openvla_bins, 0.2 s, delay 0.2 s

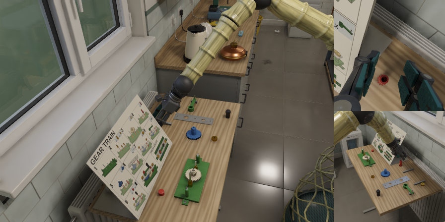R -47 44 1329, -53 70 48, -6 -60 80, 46. Camera 924, -6 -80 -60

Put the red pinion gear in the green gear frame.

129 141 136 128 128 128 72
